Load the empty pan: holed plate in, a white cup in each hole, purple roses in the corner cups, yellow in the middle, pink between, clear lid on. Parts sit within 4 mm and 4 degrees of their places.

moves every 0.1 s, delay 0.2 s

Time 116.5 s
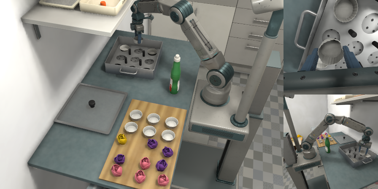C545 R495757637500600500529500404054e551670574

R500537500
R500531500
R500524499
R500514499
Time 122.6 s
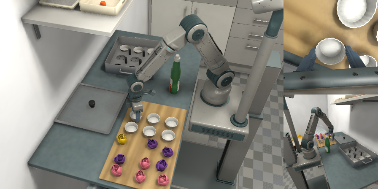C545 R495775492500600500529500404066e557657513

hold
R501500501500500500496
hold
R500499500
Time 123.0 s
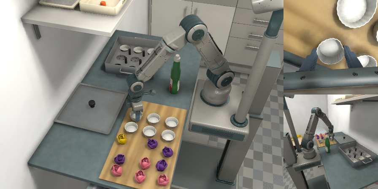C545 R495775492500600500529500404058e557657513

hold
hold
hold
hold
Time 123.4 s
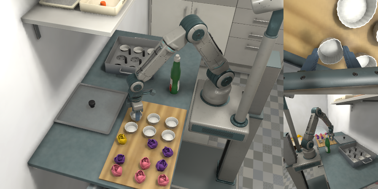C545 R495775492500600500529500404054e557657513

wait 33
R500493501
R500479501
R499467508
R497461520
R493466533
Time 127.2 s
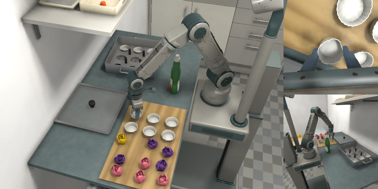C545 R495769492500600500529500404054e559655514

R491477543
R490488550500500500500
R489495553
R489498553
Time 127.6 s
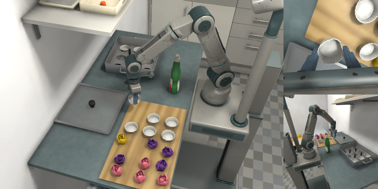C545 R491757507500600500529500404054e565651521

R489500553
R489500553
R489500553
R489500553
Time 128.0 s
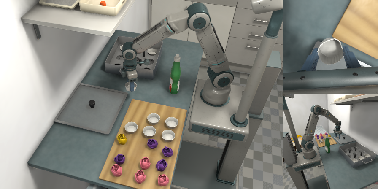C545 R486756530500600500529500404054e563651528

R489500552
R489500552
R489499553
R489500553
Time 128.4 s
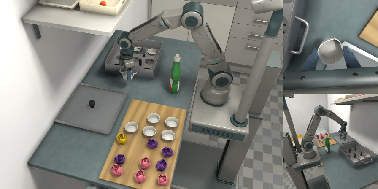C545 R481756552500600500530500404054e558654536

R489500553
R489500552e484515519
R489499552
R489500552
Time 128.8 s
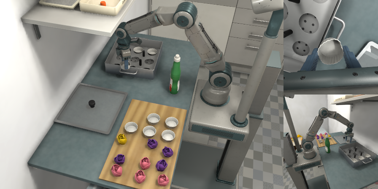C545 R477756575500600499529499404054e552659544

R489500553
R489500553
R489500552501500500500
R490500549
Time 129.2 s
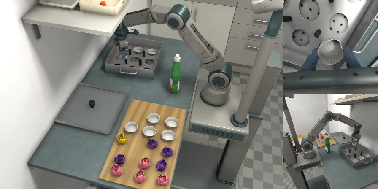C545 R472756597500600499529499404054e545666555

R491500543
R494500530
R497500514
hold
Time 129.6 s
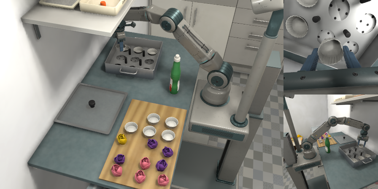C545 R467756617500600500529500404054e539678567

hold
hold
R500514500
R500528500
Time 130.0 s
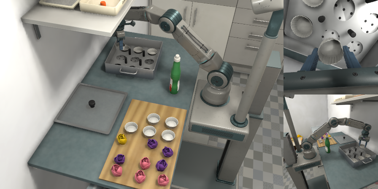C545 R467756619500600500529500404054e538680569

R500537500
R500536500
R501531500
R501524500
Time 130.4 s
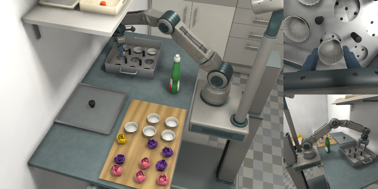C545 R467768619500600500529500404054e536682570

R500514500
R500506500500500500517
hold
R500500500
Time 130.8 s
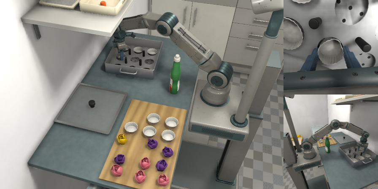C545 R467776619500600500529500404059e534686571

hold
R500497500
R500484500
R501469498
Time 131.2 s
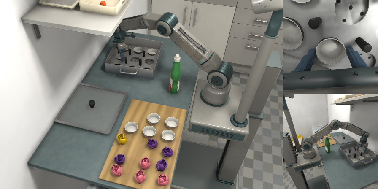C545 R467777619500600500529500404071e534686571

R505461487
R510462475
R515475462
R518490454500500500507
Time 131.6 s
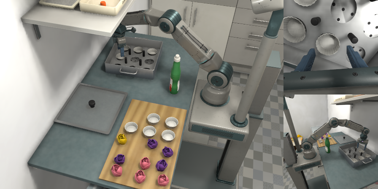C545 R468764615500600500529500404071e537681568

R519498450e518471468
R519500449e518474469
R519500449
R519500449
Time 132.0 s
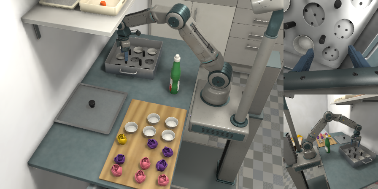C545 R476759596500600500529501404078e545667556

R519500449
R518501449
R518501449499500500500
R519501450
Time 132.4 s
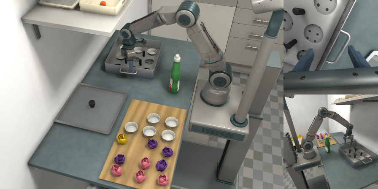C545 R484759574500600501529501404078e554657545

R520501450
R519502449
R518503449
R518504449
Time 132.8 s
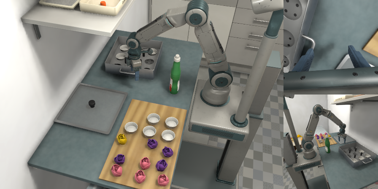C545 R493760552500600500529500404078e563651537

R519504450
R520504450
R519503449
R519503449
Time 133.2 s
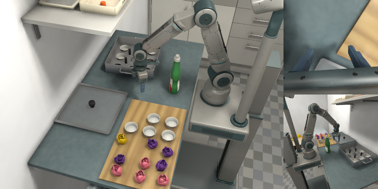C545 R501761531500600500529501404078e570648530

R519504449
R519504450
R519504449
R518503450499500500500
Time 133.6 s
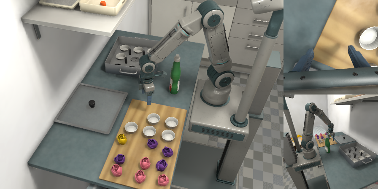C545 R509763509500600501529501404078e575647525

R516503456
R514503464
R508502479
hold
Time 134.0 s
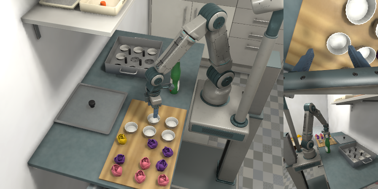C545 R517764489500600500529500404078e576647520

hold
hold
hold
hold
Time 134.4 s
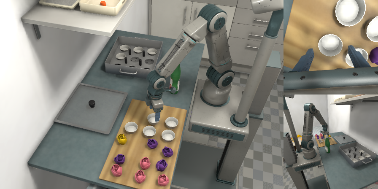C545 R518765486500600500529500404078e576647518

R499510500
R498520500
R498523500
R499518500
R500512500
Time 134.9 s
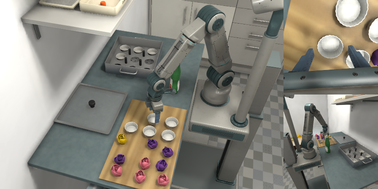C545 R518769486500600500529500404078e573648517

R500507500
hold
hold
R500499500500500500496
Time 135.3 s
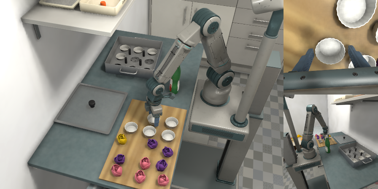C545 R518775486500600500529500404078e569650515

R500500500
R500500500500500500496
hold
R500500500500500500496
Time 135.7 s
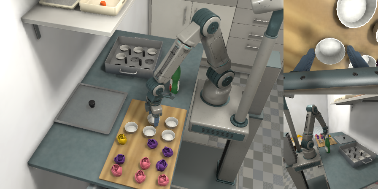C545 R517775486500600500529500404074e569650515

hold
R500500500500500500496
hold
R500500500500500500496
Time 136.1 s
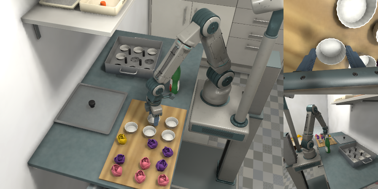C545 R518775486500600500529500404066e569650515

hold
R500500500500500500496
hold
R500497501
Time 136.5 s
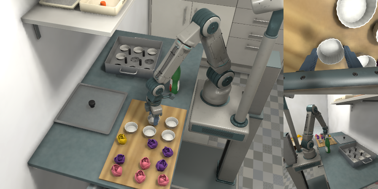C545 R517775486500600500529500404058e569650515

R500485501
R500472504
R498464514
R495463527
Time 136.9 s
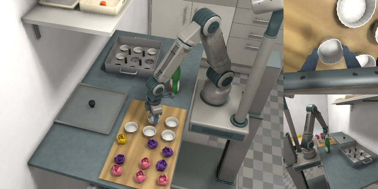C545 R517773486500600500529500404054e571650516

R492471540
R490482548
R489492552
R489498553
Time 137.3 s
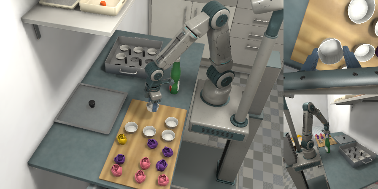C545 R515758496500600500530500404054e581645523

R489500553
R489500553
R489499553
R489500553
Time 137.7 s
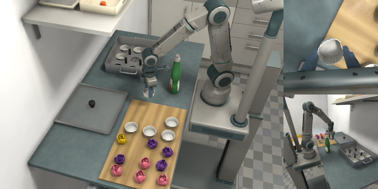C545 R511756518500600499529499404054e581645528

R489500553
R489500553
R490500553e484505508
R490500553
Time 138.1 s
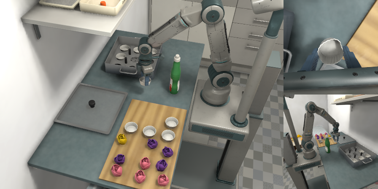C545 R506756541500600499530499404054e577646533

R488500552501500500500
R489500553
R489500553
R489499553
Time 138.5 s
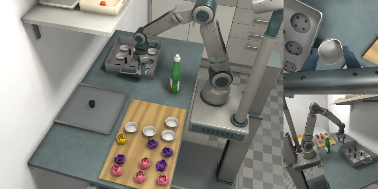C545 R501756563500600500530500404054e570648537

R489500553
R489500553
R489500553
R490500552
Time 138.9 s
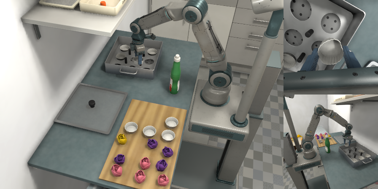C545 R496756586500600500530500404054e561653546

R491500546
R492500538
R495499522
hold
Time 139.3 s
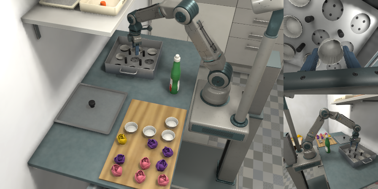C545 R491756608500600499529499404054e553661557

hold
hold
R500514500
R501528501
